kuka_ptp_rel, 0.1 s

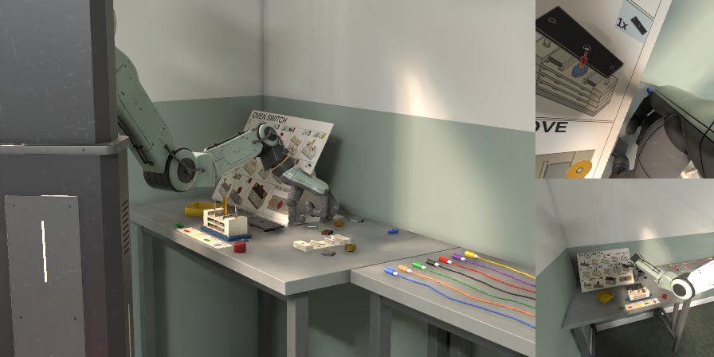R joints 32 32 68 -33 -79 58, 598 -448 12, 0 -4 -100, 0 -100 4, 21, tips 22 28 129, 23 84 131, 8 52 89, -14 48 80. Torso joints 622. Base. Camera -1562 -491 545, 98 7 -19, 7 -100 0

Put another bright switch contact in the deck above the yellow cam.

PTP_REL {A1 -0.04, A2 -0.01, A3 -0.58, A4 -0.10, A5 0.46, A6 0.35}
GRIP(20.7)
